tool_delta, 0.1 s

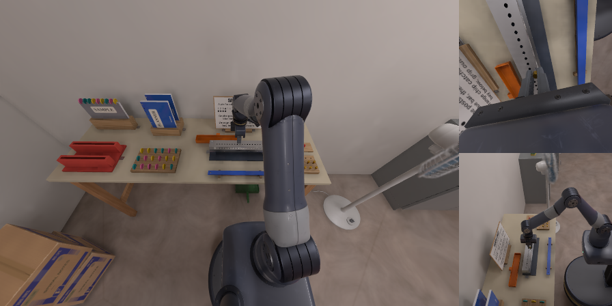R 51 596 553, 0 100 0, -1 0 -100, 10. Base. Head 0 52. Camera 723, 0 79 62, 100 0 0

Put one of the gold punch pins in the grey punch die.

R446493497500499500490 B500500500 E499500
